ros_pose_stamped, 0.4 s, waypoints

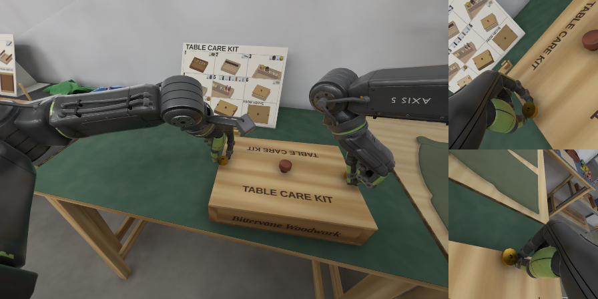R 463 -202 87, 1 -1 -100, -28 -96 0, 0, tips 13 43 125, 17 53 126, 6 44 69, -10 41 62, -21 40 56. L 468 112 90, 1 0 -100, -98 21 -1, 0, tips 3 -38 124, 27 -63 126, 7 -44 69, -10 -42 62, -21 -41 56. Base. Camera 105 21 416, 76 17 -63, 22 -97 0
right_pose: {position: {x: 0.4627, y: -0.2019, z: 0.0868}, orientation: {x: 0.990, y: -0.142, z: 0.005, w: 0.002}}
right_gripper: {position: 0.0000}
right_thumb: {thumb_x: 0.0134, thumb_y: 0.0426, thumb_z: 0.1247}
right_index: {index_x: 0.0167, index_y: 0.0527, index_z: 0.1259}
right_middle: {middle_x: 0.0062, middle_y: 0.0438, middle_z: 0.0692}
right_ring: {ring_x: -0.0095, ring_y: 0.0415, ring_z: 0.0616}
right_little: {little_x: -0.0214, little_y: 0.0400, little_z: 0.0559}
left_pose: {position: {x: 0.4677, y: 0.1120, z: 0.0901}, orientation: {x: -0.629, y: 0.778, z: -0.003, w: 0.003}}
left_gripper: {position: 0.0004}
left_thumb: {thumb_x: 0.0033, thumb_y: -0.0380, thumb_z: 0.1236}
left_index: {index_x: 0.0270, index_y: -0.0627, index_z: 0.1264}
left_middle: {middle_x: 0.0067, middle_y: -0.0443, middle_z: 0.0694}
left_ring: {ring_x: -0.0097, ring_y: -0.0419, ring_z: 0.0620}
left_little: {little_x: -0.0210, little_y: -0.0409, little_z: 0.0557}
base: {forward: 0.0000, left: 0.0000, turn_left: 0.000}

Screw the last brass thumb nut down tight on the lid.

right_pose: {position: {x: 0.4617, y: -0.2026, z: 0.0800}, orientation: {x: 0.990, y: -0.141, z: 0.001, w: 0.003}}
right_thumb: {thumb_x: 0.0154, thumb_y: 0.0472, thumb_z: 0.1235}
right_index: {index_x: 0.0175, index_y: 0.0463, index_z: 0.1238}
right_middle: {middle_x: 0.0062, middle_y: 0.0438, middle_z: 0.0693}
right_little: {little_x: -0.0215, little_y: 0.0402, little_z: 0.0556}
left_pose: {position: {x: 0.4666, y: 0.1115, z: 0.0894}, orientation: {x: -0.628, y: 0.778, z: -0.001, w: 0.002}}
left_gripper: {position: 0.0069}
left_thumb: {thumb_x: 0.0001, thumb_y: -0.0301, thumb_z: 0.1240}
left_index: {index_x: 0.0289, index_y: -0.0645, index_z: 0.1258}
left_middle: {middle_x: 0.0067, middle_y: -0.0443, middle_z: 0.0695}
left_ring: {ring_x: -0.0098, ring_y: -0.0419, ring_z: 0.0611}
left_little: {little_x: -0.0207, little_y: -0.0410, little_z: 0.0558}
base: {forward: -0.0001, left: 0.0000, turn_left: 0.000}
